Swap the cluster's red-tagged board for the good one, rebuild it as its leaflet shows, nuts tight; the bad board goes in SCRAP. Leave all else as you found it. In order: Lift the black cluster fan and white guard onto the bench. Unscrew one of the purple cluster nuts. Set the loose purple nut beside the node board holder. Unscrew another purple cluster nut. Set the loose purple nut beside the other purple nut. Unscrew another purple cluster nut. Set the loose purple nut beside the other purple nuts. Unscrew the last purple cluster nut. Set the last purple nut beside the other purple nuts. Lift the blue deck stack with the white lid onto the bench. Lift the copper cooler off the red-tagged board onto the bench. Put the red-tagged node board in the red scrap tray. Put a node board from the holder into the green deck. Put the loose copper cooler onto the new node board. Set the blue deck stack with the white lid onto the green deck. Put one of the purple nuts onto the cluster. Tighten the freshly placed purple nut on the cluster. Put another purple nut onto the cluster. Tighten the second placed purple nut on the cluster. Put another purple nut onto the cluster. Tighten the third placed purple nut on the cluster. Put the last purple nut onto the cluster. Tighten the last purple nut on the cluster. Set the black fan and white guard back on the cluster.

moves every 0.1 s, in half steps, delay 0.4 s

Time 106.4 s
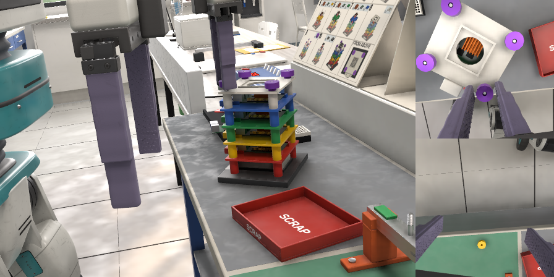C518 R479545370500600500505500600128e408469348 L505548479500600500511500401033e476489547

hold
L500502500500500500488
hold
hold
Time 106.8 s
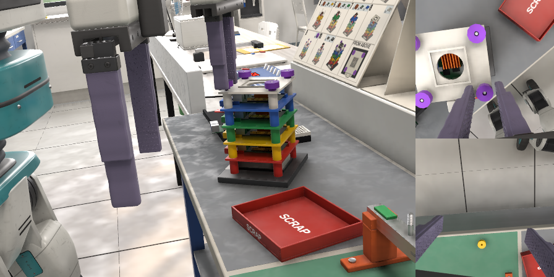C518 R479544370500600500505500600128e408469348 L505548478500600500460500408033e476490548

hold
hold
hold
L500498500501474502500e498490501
L500498500501428502500
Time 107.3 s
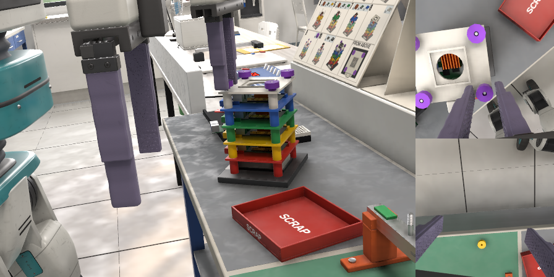C518 R479544370500600500505500600128e408469348 L505548478500600500460500408033e476490548

L500498500500396500500
L500498500500386500500
L500498500500384500500
L500498500500384500500e500492500
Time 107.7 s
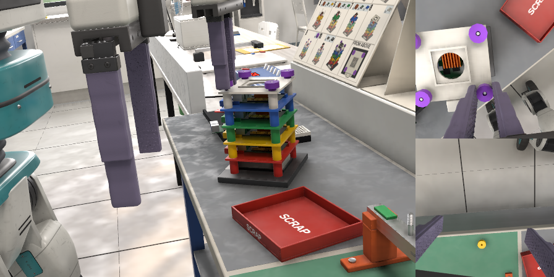C518 R480544370500600500505500600128e408469348 L505548478500600500467500405024e476489548

L500498500500384500500
L500498500500384500500
L500498500500384500500
L502498499500384500500e500494497
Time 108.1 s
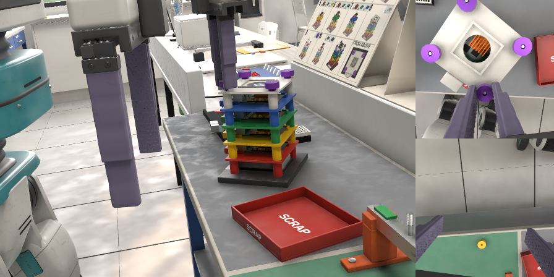C518 R480544370500600500505500600128e408469348 L505548479500600500547500412024e476489547

L502498499500384500500
L502498499500384500500
L502498499500384500500
L502498499500384500500e500494497
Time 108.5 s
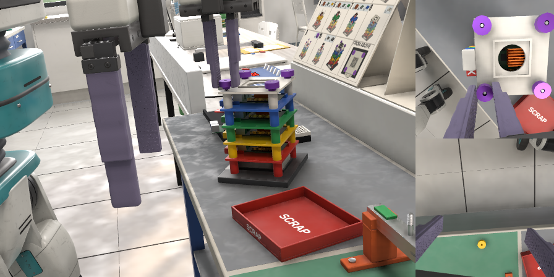C518 R480544370500600500505500600128e408468348 L505548479500600500598500479024e476489548

L502498499500384500500
L502498499500384500500
L502498499500384500500e500494497
L502498499500384500500
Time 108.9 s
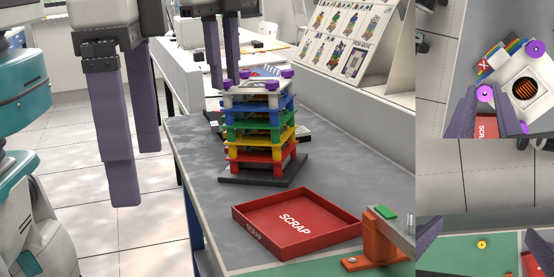C518 R479544370500600500505500600128e408468348 L505548479500600500579500562024e476489548

L503498500499384498500
L503498500499384498500e500492503
L503498500500384500500
L503498500500384500500
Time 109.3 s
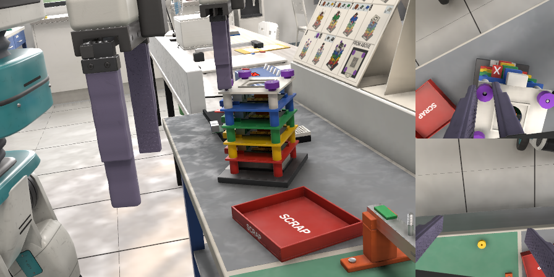C518 R479544370500600500505500600128e408468348 L505548479500600500503500600024e476488547

L501498502500384500500
L500500500500384500500
L500502500500410500500e500494500
L500502500500458500500
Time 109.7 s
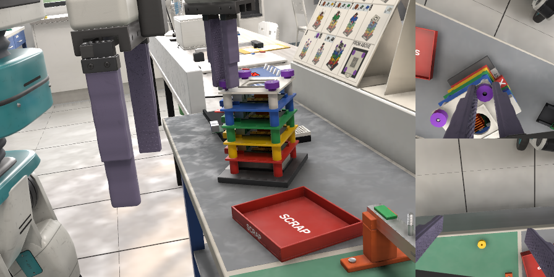C518 R479544370500600500505500600128e408468348 L505548478500600500425500567024e476487548

L500500500500490500500
hold
hold
L500498500
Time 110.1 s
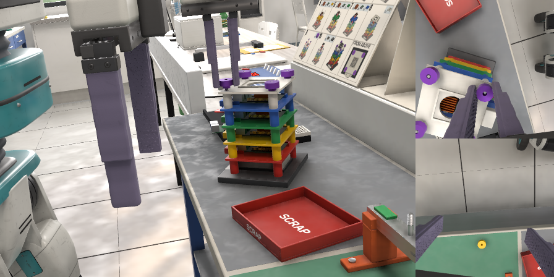C518 R480544370500600500505500600128e408468348 L505548478500600500400500493024e476487548

L500494500
L500492500
L500492500
hold
hold
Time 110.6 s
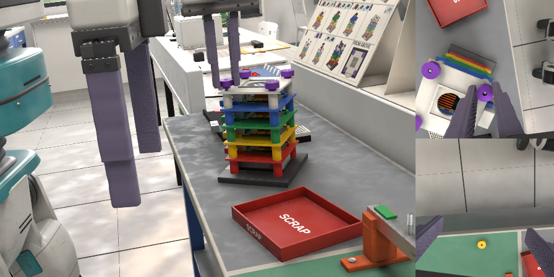C518 R479544370500600500505500600128e408468348 L505548478500600500401500488024e476486548

hold
L496476508502508499500
L492458519502522499500
L482464546500556500500
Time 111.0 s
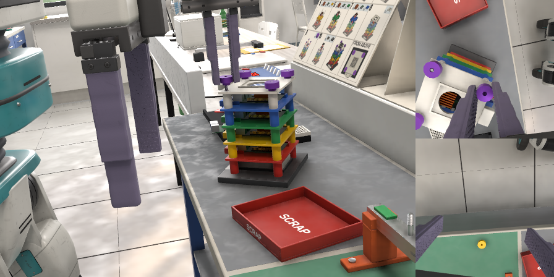C518 R479544370500600500505500600128e408468348 L505546478500600500401500488024e476486548

L472484573500590500500
L468496584500604500500
L467504580501606502500e475506581
L471520572502608503500
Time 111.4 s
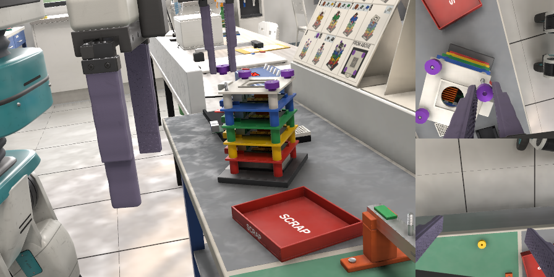C518 R479544369500600500505500600128e408468348 L503541481500600500400500501024e476483549

L473534565501608502500
L476550555501608502500
L480564547501608502500
L483574540501606502500e477532540
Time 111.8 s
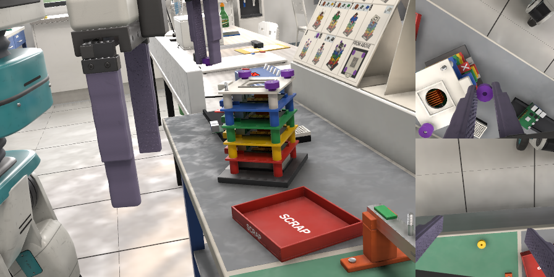C518 R479544370500600500505500600128e408468348 L497540499501600500430501571024e472485567

L484580539503606500500
L486582538502608499500
L486582538500608500500
L485582536500608500500e474526529
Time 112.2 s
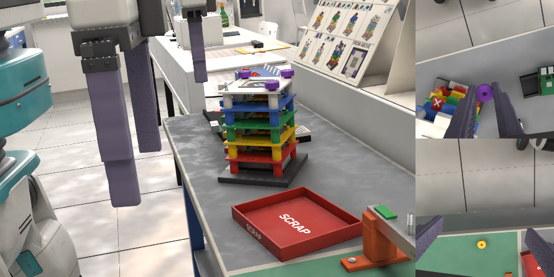C518 R479544370500600500505500600128e408468348 L492552510500600499504501600024e466492579

L486582535500604500500
L489584528500580500500
L492584519500552500500
L496564508500526500500
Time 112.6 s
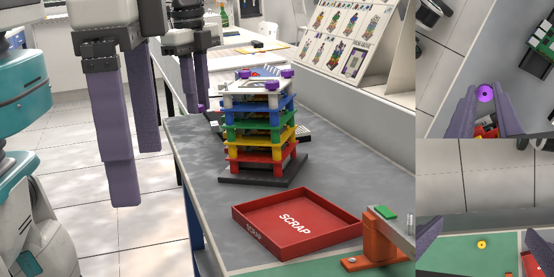C518 R480544370500600500505500600128e408469348 L489571519500600500575500566024e461500587

L500542503
L500520500
hold
hold
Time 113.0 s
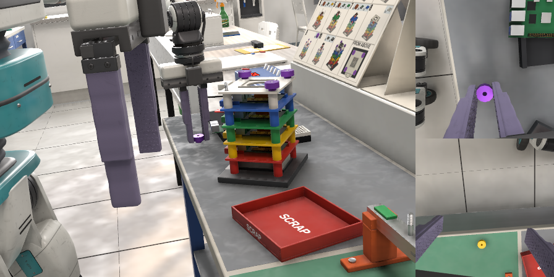C518 R480544370500600500505500600128e408468348 L487589524499600500598501519024e457506591

hold
hold
L500500500500502500512
hold
hold
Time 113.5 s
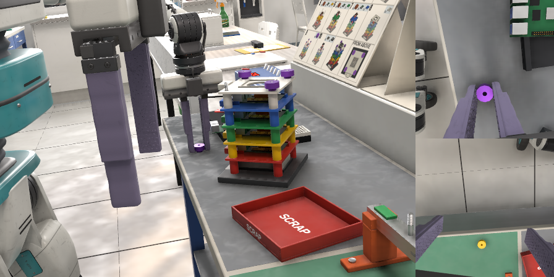C518 R479544370500600500505500600128e408468348 L487592524500600500598500518024e457508591

hold
hold
hold
L502486499
L503462498500504500500
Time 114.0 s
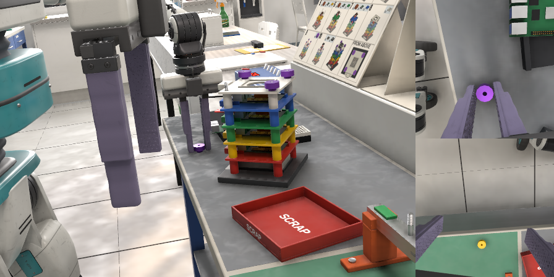C518 R479544370500600500505500600128e408468348 L487592524500600500598500517036e457508591

L507432490499520498500
L514406479500544500500e519452488
L521392472500564500500
L525386464500576500500
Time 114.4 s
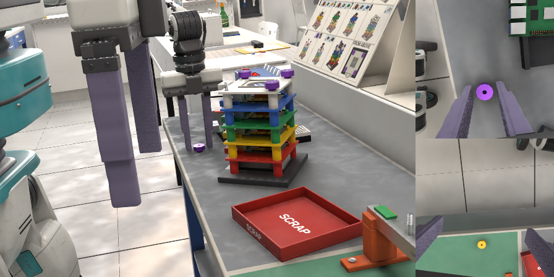C518 R480544370500600500505500600128e408468348 L487590524499600500599501517036e457508591

L527384460500582500500
L529382458502584499500
L534392452500588500500
L541408442501594502500e536452431
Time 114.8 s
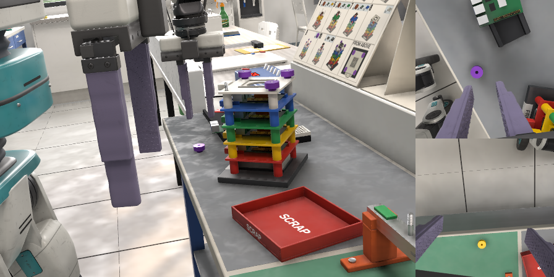C518 R480544369500600500505500600128e408468348 L491569519500600499598500480036e460499589

L551436427500596500500e540464413
L561468415500594500500e537480402
L566494408499590498500
L568506407500586497500
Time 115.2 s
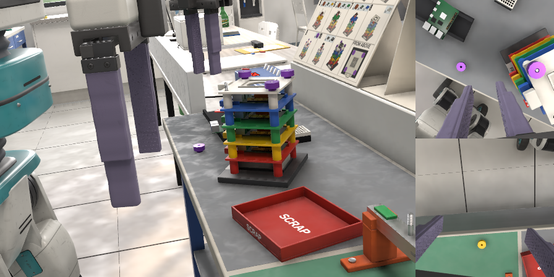C518 R479544370500600500505500600128e408468348 L497545509500600499566500425036e466488579

L566510408500584497500
L564512412498580497500
L554512425498568497500
L542510446499550496500
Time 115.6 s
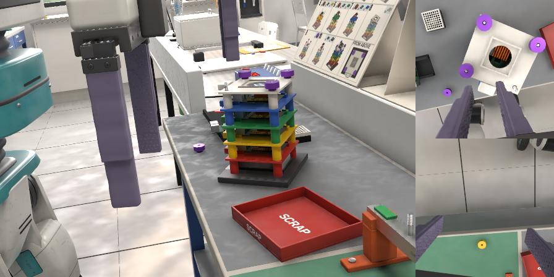C518 R480544370500600500505500600128e408468348 L510538490499600500502500400036e474483558

L528506467499530496500
hold
L506502498499502498500
hold
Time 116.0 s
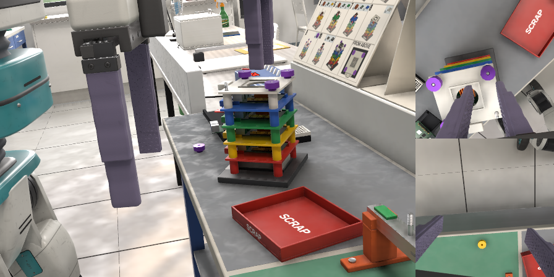C518 R480544369500600500505500600128e408468348 L522540472498600500449500414036e475484532

hold
hold
L498508501500502500503
L498518501500504500500
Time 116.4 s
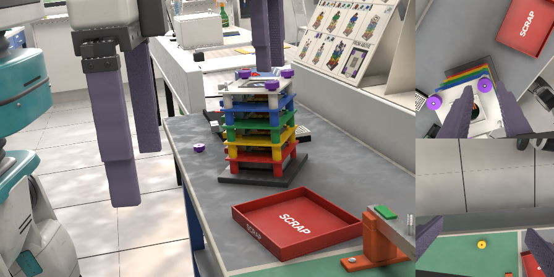C518 R479544370500600500505500600128e408468348 L524541470500600500441500419036e474484524

L500526500
L500528500
L500524500500500500494
L500518500
hold
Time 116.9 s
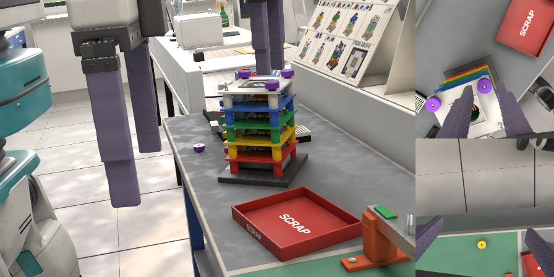C518 R479544370500600500505500600128e408468348 L524543470500600500440500420036e475485525

L500502500500500500504
hold
hold
hold
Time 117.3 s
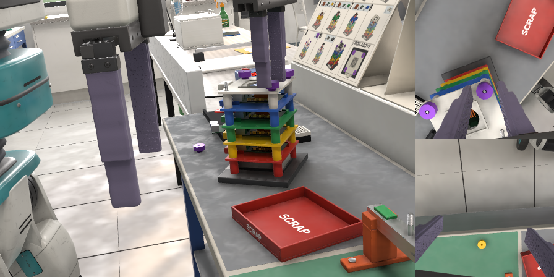C518 R479544370500600500505500600128e408468348 L524548470500600500440500420039e475488526

hold
L500500500500500500485
hold
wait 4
L500500500500474500500e500492500
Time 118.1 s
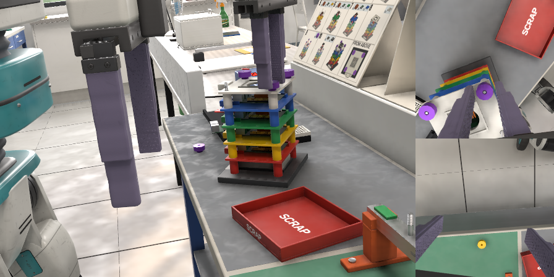C518 R479544370500600500505500600128e408468348 L524548470500600500440500420026e475488526

L500500500502426499500
L500500500502392499500
L500500500500382500500
L500500500500380500500e500496500
L500500500500380500500
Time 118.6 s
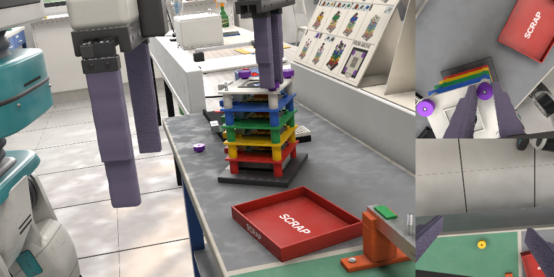C518 R479544370500600500505500600128e408468348 L524548470500600500453500412025e475487526

L500500500500382500500
L500500500500382500500
L500500500500380500500e500494500
L500500500500380500500
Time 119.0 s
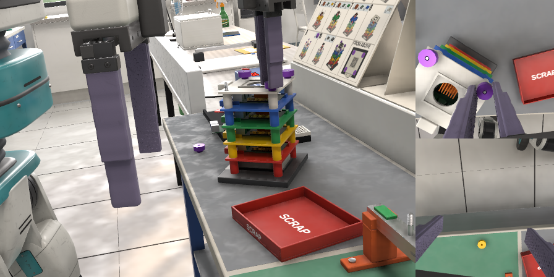C518 R479544370500600500505500600128e408468348 L524548470500600500538500408025e475487526

L500500500500382500500
L500500500500382500500
L500500500500382500500
L500500500500382500500e500498500
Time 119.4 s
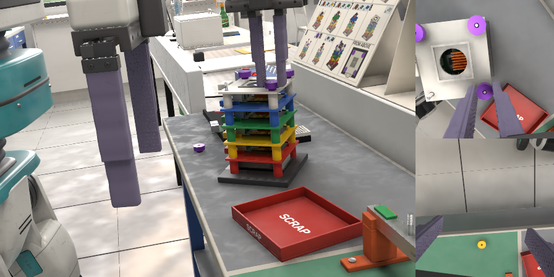C518 R479544370500600500505500600128e408468348 L524548470500600500596500473025e475487526

L500500500500380500500
L500500500500380500500
L500500500500382500500e500496497
L500500500500382500500
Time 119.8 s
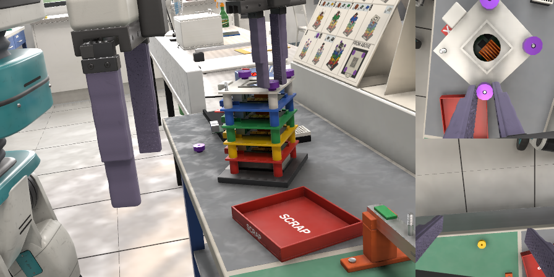C518 R479544370500600500505500600128e408468348 L524548470500600500582500557025e475487526

L500500500500380500500
L500500500500380500500
L500500500500382500500e498492501
L500500500500382500500
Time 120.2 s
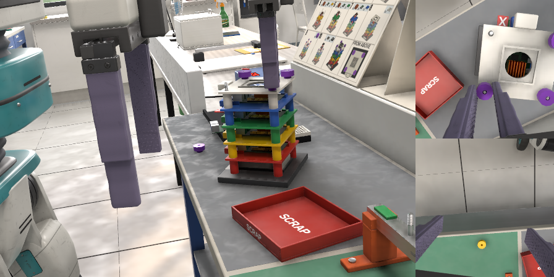C518 R479544370500600500505500600128e408468348 L524548470500600500506500600025e475487526

L500500500500380500500
L500500500500380500500
L500500500500382500500
L500500500499382498500e502496503
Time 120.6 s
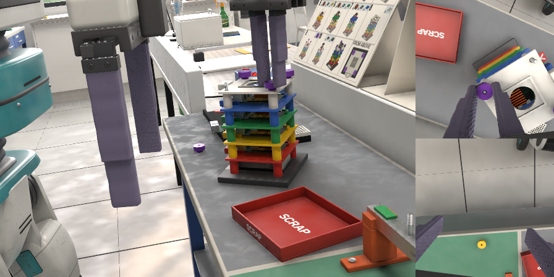C518 R479544370500600500505500600128e408468348 L524548470500600500426500567025e475486526

L500500500499408498500
L500500500500456500500
L500500500500488500500
hold
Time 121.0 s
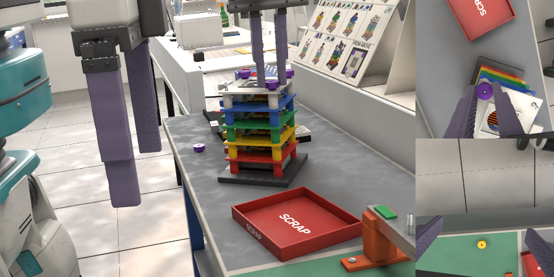C518 R479544370500600500505500600128e408468348 L524548470500600500401500484025e475487526

hold
L500500500500502500515
L500500500500512500509
L500500500500552500500
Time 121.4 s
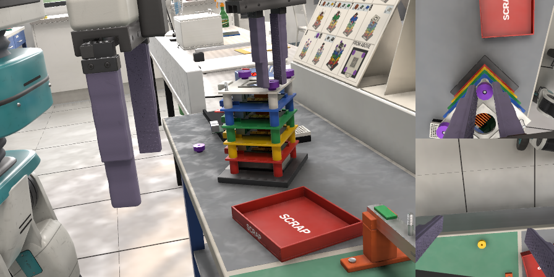C518 R480544369500600500505500600128e408468348 L524548470500600500411500454025e475486526

L500500500500592500500
L500500500500612500500
L500500500500616500500e500494497
L502500499500616500500
L500500500500614500500
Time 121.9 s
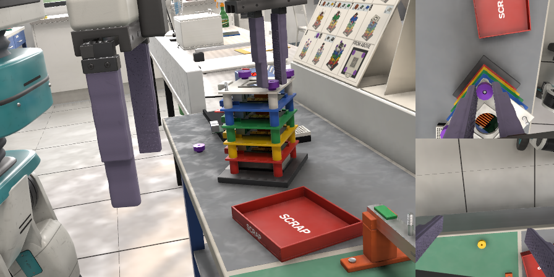C518 R479544370500600500505500600128e408468348 L524548470500600500405500470026e475487526

L499500498500614500500
L500500500500616500500
L500500500500616500500e500496497
L500500500500616500500
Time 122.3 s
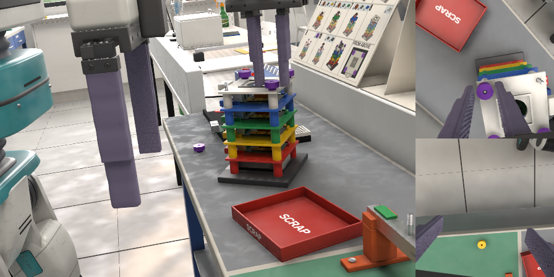C518 R479544370500600500505500600128e408469348 L524548470500600500415500553034e475486526

L500500500500614500500
L500502500500614500500
L500500500500616500500e498498501
L500500500500616500500
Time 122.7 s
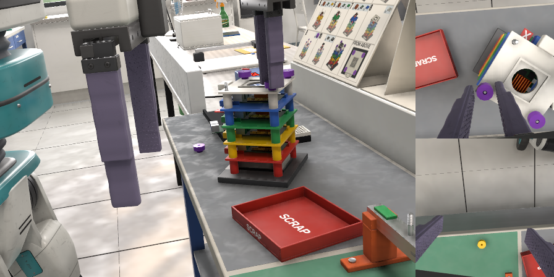C518 R480544370500600500505500600128e408468348 L524548470500600500485500599034e475487526

L500500500502616499500
L500502500500616500500
L500500500500614500500e498494504
L500500500499614498500
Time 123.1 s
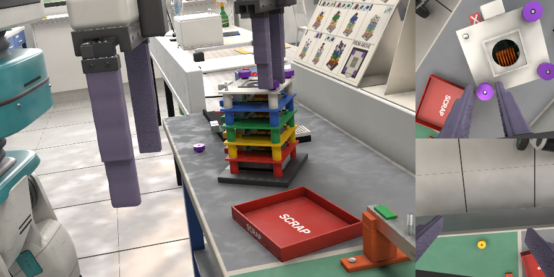C518 R480544370500600500505500600128e408468348 L524548470499600500566501575034e475487526

L500498500499616498500
L500500500500616500500
L500500500500614500500
L500500500500614500500e500494497
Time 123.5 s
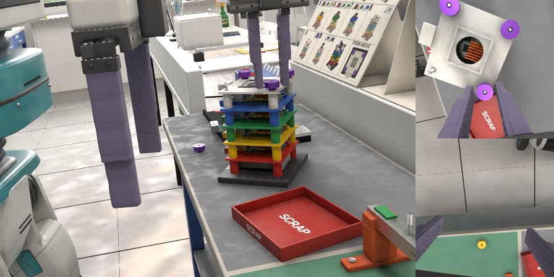C518 R479544370500600500505500600128e408468348 L524548470499600500600501498034e475487526

L501500502502616499500
L502500499500608500500
L499500498500566500500
L500500500500524500500
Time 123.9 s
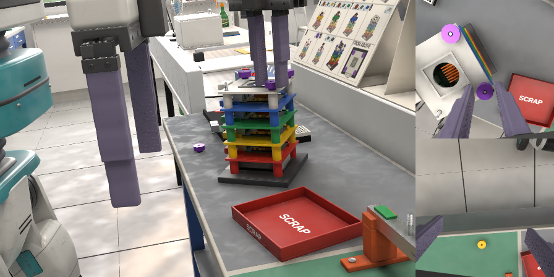C518 R479544370500600500505500600128e408468348 L524548470500600500563500422034e475488526

hold
hold
L500502500500498500488
hold
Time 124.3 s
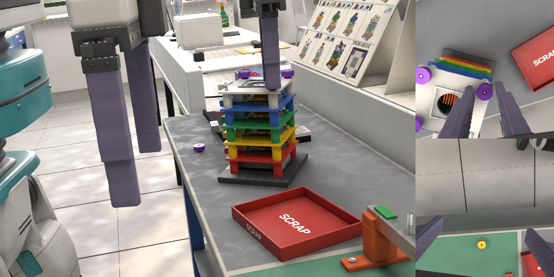C518 R479544370500600500505500600128e408469348 L524548470500600500496500400034e475487525

L500500500
hold
L500500500500492500500
L500500500500452500496
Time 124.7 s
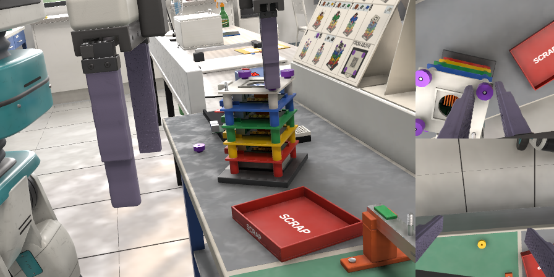C518 R479544370500600500505500600128e408469348 L524548470500600500494500400034e475487525

L500500500500408500500e498494504
L500500500499388498500
L500500500500386500500
L500500500500384500500
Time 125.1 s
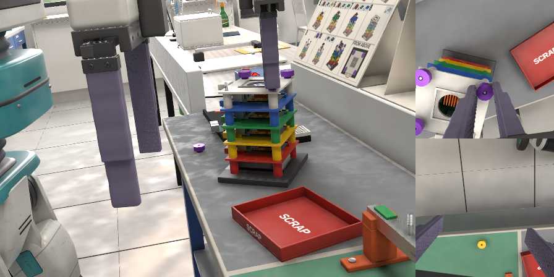C518 R479544370500600500505500600128e408469348 L524548470500600500497500400025e475487525

L500500500500384500500
L500498500500384500500e500496497
L500498500500384500500
L500498500500384500500
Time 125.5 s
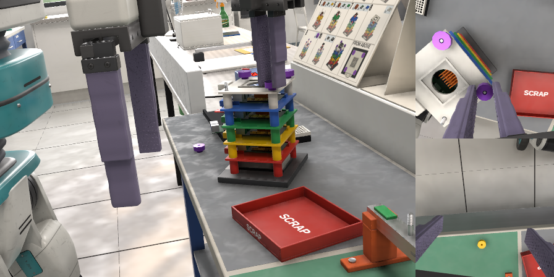C518 R479544370500600500505500600128e408468348 L524548470500600500567500426025e475487526

L500500500500384500500
L500500500500384500500e500494497
L500500500500384500500
L500500500500384500500
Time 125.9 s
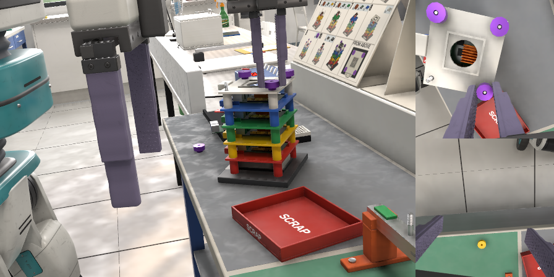C518 R479544370500600500505500600128e408469348 L524548470500600500600500504024e475487526

L500500500500386500500
L500500500500386500500e500494500
L500500500500384500500
L500500500500384500500
